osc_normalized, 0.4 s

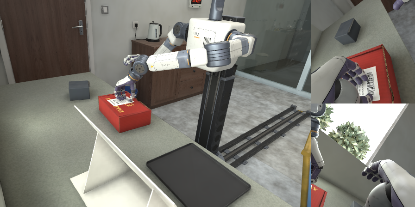R 493 -173 990, 83 -10 -56, 55 -7 83, 80, tips 15 -1 124, 21 94 126, 3 94 125, -13 95 122, -28 95 107. L 600 -39 893, -1 3 -100, -30 95 3, 28, tips 15 -24 124, 21 -68 125, 4 -68 124, -12 -70 122, -27 -72 109. Base. Camera 1142 823 1366, -58 -69 -44, -78 62 6

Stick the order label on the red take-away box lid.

[0.000, 0.000, 0.000, 0.000, 0.000, 0.000, -0.66, 0.000, 0.000, 0.000, 0.000, 0.000, 0.000, 0.000, 0.000, 0.000, 0.000, 0.000, 0.000, 0.000, 0.000, 0.000, 0.173, -0.011, 0.085, 0.000, 0.000, 0.000, 0.37, 0.000, 0.000, 0.000, 0.000, 0.000, 0.000, 0.000, -0.006, 0.003, 0.000, 0.000, 0.000, 0.000, 0.000, 0.000, 0.000, 0.000, 0.000]
